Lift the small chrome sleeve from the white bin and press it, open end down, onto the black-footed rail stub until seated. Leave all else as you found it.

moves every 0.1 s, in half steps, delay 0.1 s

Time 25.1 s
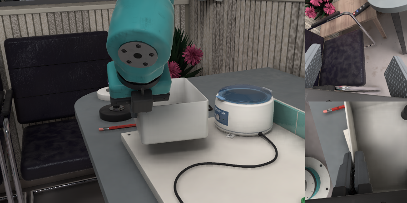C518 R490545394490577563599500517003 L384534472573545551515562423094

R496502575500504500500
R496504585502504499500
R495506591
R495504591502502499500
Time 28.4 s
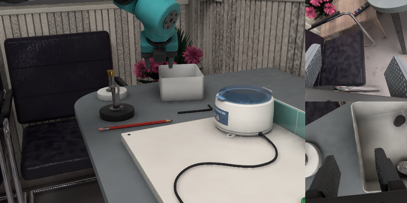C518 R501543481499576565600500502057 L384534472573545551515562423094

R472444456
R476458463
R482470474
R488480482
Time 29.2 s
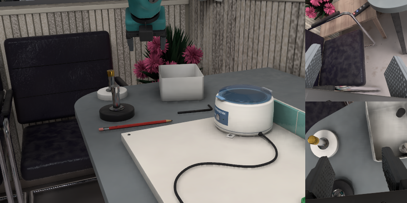C518 R494529471499576564600500502070 L384534472573545551515562423094

hold
hold
hold
hold
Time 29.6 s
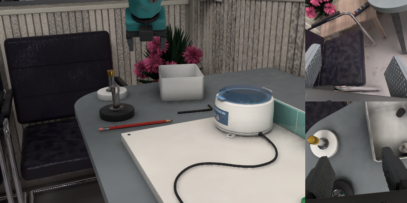C518 R494529471498577564600500502070 L384534472573545551515562423094

hold
hold
hold
hold
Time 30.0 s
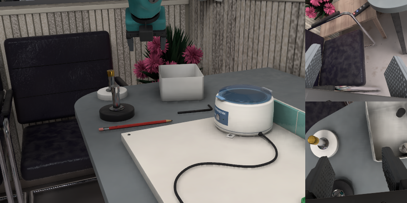C518 R494529471498577564600500502070 L384534472573545551515562423094

done
